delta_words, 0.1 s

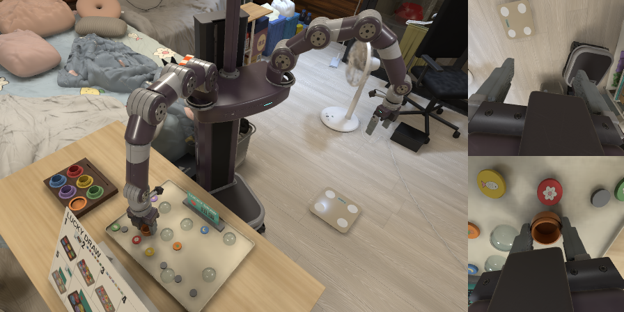R -253 995 558, 0 100 0, -94 0 35, 45. L 686 830 990, 0 100 0, -88 0 -48, 94. Base. Camera 1023, 5 73 69, 100 -7 0

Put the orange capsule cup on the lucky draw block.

R left 1 up 1 away 1 tipaway 0 close 10 L right 0
